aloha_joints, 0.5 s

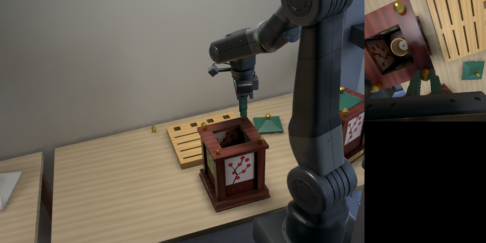R joints -14 15 102 0 63 -58, 428 26 246, 0 0 -100, 95 -32 0, 17. Torso joints 450. Camera -479 452 899, 80 -20 -56, -31 -95 -10
[-0.247, 0.267, 1.775, 0.003, 1.101, -1.004, 0.16, 0.450]

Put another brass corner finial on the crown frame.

[-0.251, 0.297, 1.799, 0.003, 1.049, -1.000, 0.01, 0.450]
